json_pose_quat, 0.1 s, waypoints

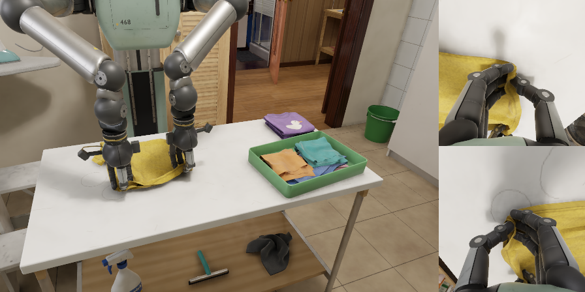R 614 -156 818, 0 0 -100, -100 -4 0, 1, tips 0 -5 142, 23 6 144, 0 14 146, -23 7 144. L 588 30 819, 0 -1 -100, 98 19 0, 1, tips 0 5 143, 23 -6 145, 0 -14 147, -23 -7 145. Base. Camera 1362 -164 1374, -80 32 -51, 35 94 3
{"right": {"position": [0.614, -0.156, 0.818], "rotation": [0.000, 0.722, -0.692, -0.002], "gripper": 0.001, "thumb": [0.000, -0.005, 0.142], "index": [0.023, 0.006, 0.144], "middle": [0.000, 0.014, 0.146], "ring": [-0.023, 0.007, 0.144]}, "left": {"position": [0.588, 0.030, 0.819], "rotation": [0.001, 0.638, 0.770, -0.003], "gripper": 0.001, "thumb": [0.000, 0.005, 0.143], "index": [0.023, -0.006, 0.145], "middle": [0.000, -0.014, 0.147], "ring": [-0.023, -0.007, 0.145]}, "base": [0.000, 0.000, 0.000]}

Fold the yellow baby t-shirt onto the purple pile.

{"right": {"position": [0.614, -0.156, 0.820], "rotation": [0.000, 0.724, -0.690, 0.000], "gripper": 0.000, "thumb": [0.000, 0.001, 0.139], "index": [0.023, 0.005, 0.144], "middle": [0.000, 0.007, 0.144]}, "left": {"position": [0.588, 0.031, 0.821], "thumb": [0.000, -0.002, 0.139], "index": [0.023, -0.005, 0.144], "middle": [0.000, -0.005, 0.144], "ring": [-0.023, -0.005, 0.145]}, "base": [0.000, -0.001, 0.000]}
